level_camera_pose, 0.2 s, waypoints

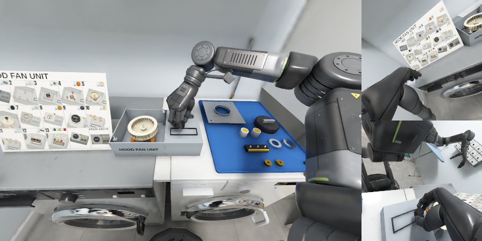R 18 299 321, 1 100 0, -69 0 -72, 19, tips 15 29 124, 24 63 126, 6 63 125, -10 42 56, -22 42 51. L -488 241 25, 0 100 0, 25 0 -97, 96, tips 15 12 123, 21 -106 124, 4 -106 125, -13 -107 122, -28 -104 102. Base. Head -20 35. Camera 445, 3 67 74, 100 -5 0
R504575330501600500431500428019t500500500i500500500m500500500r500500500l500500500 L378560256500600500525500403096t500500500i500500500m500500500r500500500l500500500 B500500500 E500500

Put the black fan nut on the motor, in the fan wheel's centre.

R478579337500600500445500417006t501509498i499495499m500497499l501499501 L378560256500600500526500403096 E503500
